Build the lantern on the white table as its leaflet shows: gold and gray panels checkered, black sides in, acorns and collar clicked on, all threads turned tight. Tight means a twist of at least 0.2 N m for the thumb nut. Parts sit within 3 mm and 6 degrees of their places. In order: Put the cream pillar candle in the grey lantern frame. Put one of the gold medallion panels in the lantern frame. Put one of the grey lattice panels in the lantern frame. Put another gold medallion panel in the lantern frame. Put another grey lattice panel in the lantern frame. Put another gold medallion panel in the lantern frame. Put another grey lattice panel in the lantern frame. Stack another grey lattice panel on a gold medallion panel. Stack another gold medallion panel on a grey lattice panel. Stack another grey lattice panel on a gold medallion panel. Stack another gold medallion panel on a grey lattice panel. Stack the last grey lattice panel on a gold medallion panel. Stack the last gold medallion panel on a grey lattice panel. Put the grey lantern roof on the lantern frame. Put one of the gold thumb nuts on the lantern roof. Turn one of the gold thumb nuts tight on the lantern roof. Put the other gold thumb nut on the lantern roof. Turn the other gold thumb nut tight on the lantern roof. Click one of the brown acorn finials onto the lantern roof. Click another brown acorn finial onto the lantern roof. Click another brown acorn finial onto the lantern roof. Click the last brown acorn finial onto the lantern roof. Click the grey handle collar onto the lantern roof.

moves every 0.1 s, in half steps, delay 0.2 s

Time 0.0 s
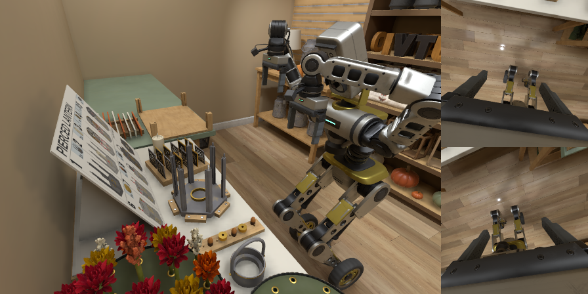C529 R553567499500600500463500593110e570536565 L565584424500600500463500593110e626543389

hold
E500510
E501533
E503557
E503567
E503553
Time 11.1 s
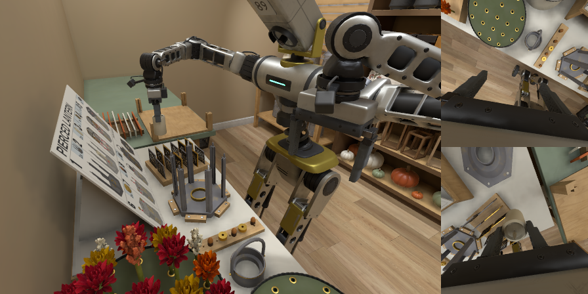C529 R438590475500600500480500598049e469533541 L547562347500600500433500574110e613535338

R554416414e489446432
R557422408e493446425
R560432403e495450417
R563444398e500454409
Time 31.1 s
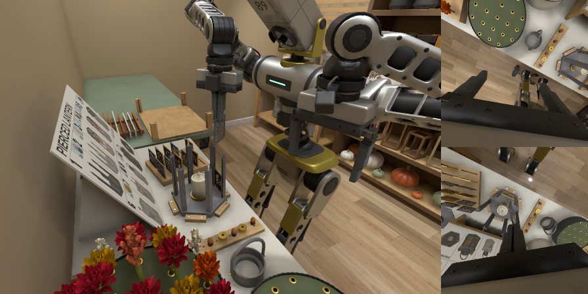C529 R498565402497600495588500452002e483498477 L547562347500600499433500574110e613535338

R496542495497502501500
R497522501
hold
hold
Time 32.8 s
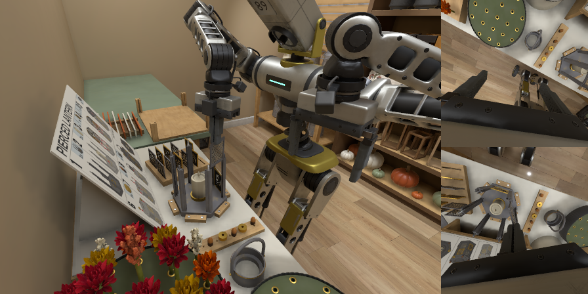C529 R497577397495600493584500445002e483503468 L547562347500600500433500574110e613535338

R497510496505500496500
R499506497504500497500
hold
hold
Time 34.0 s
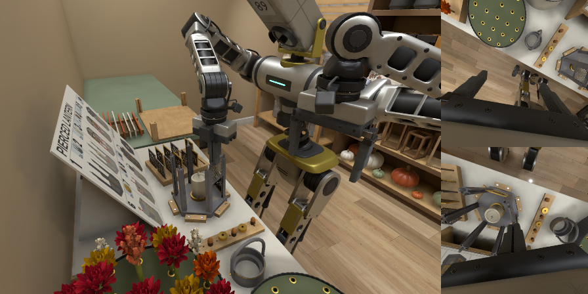C529 R496595395500600500584500445002e482513461 L547562347500600500433500574110e613535338

R500566500
R500540500
R500520500
hold
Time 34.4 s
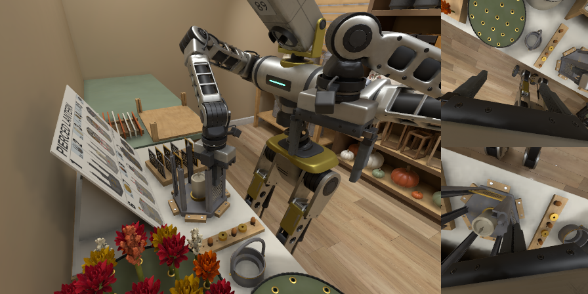C529 R496613395500600500584500445002e480522456 L547562347500600500433500574110e613535338

hold
R500500500500500500520
R500496500
R500474500
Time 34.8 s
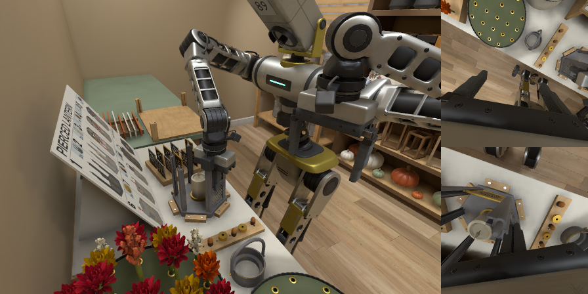C529 R496615395500600500584500445002e480523455 L547562347500600500433500574110e613535338

R500444500
R500414500
R499392502
R498380504500498500500
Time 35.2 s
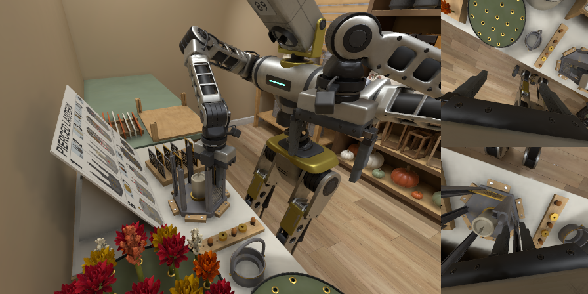C529 R496609395500600500584500445022e480520457 L547562347500600500433500574110e613535338

R492380510500494500500e509446537
R475396537501480498500e495454554
R455420564503466499500
R437454586500456500500
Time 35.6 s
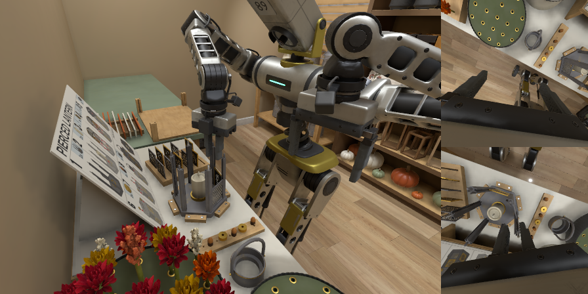C529 R495585396500600499585500447022e482509464 L547562347500600500433500574110e613535338

R429480596500450500500
R429504600502448501500
R429522600502448501500
R431540597501450498500
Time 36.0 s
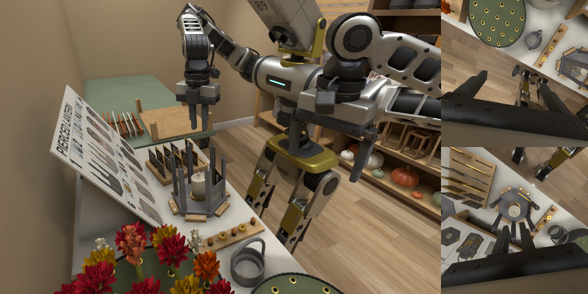C529 R483573413500600499597500475022e474505484 L547562347500600500433500574110e613535338

R433552593501450498500e475540591
R436562588502452501500
R440568584502456501500
R444574581502458501500
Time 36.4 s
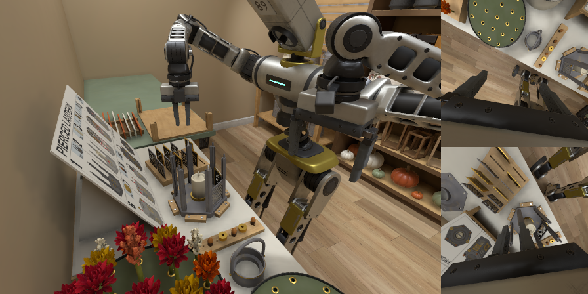C529 R467580434500600499599500512022e466513505 L547562347500600500433500574110e613535338

R443578578500458500500
R448576574500460500500
R453572565500466500500e503538548
R469566544500476500500
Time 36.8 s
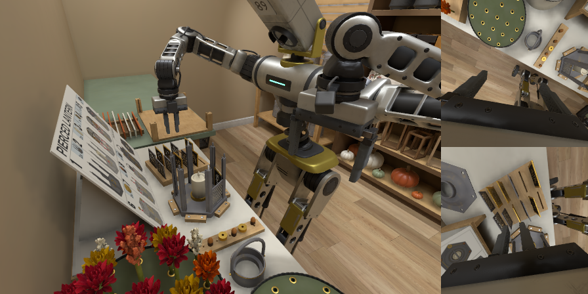C529 R455596451500600500590500543022e464524521 L547562347500600500433500574110e613535338

R483556523502488501500
R493536508
R499518502
R500506500499500502500
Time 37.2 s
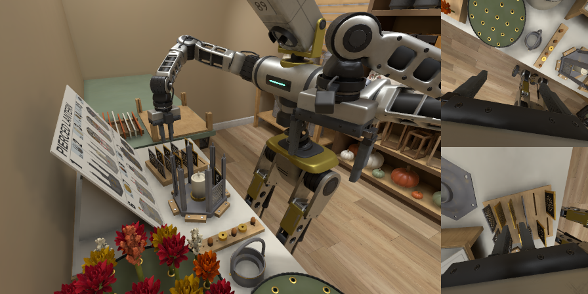C529 R447610461501600500581500559022e463532527 L547562347500600500433500574110e613535338

hold
hold
hold
hold
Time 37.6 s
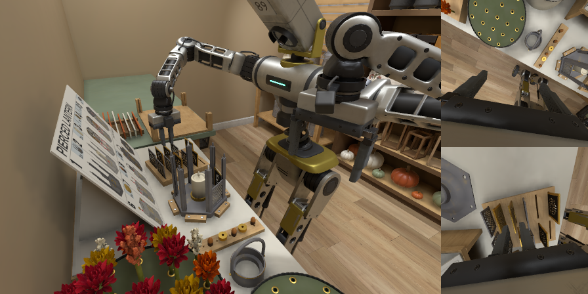C529 R447613461500600500580500559022e463533527 L547562347500600500433500574110e613535338

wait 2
R503514499501500498500
R503528499
R500528500
R500520500
R500510500
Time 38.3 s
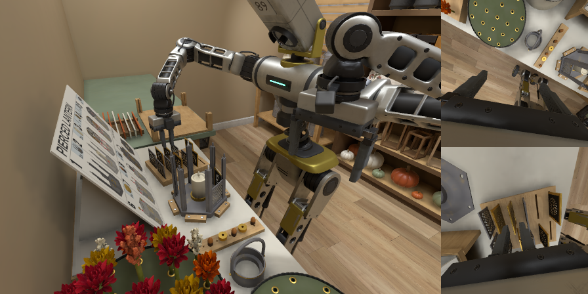C529 R447616461500600500580500559022e463534526 L547562347500600500433500574110e613535338

R500504500500500500478
hold
R500502500
hold
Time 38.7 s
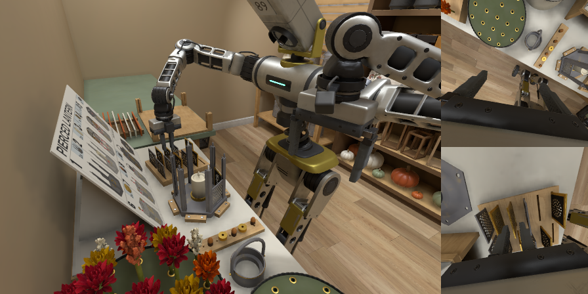C529 R447618461500600500580500559010e462535526 L547562347500600500433500574110e613535338

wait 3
R500474500
R500442500
R501406498
R502384496500504500500
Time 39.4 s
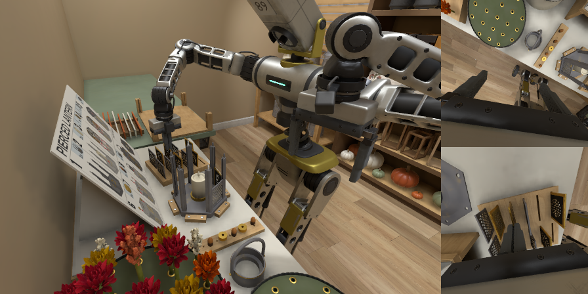C529 R447617461500600500580499559002e462534526 L547562347500600500433500574110e613535338

R509376480498518499500
R519382458498536499500
R529394434498558499500e504440447
R537410416498574499500e505436429
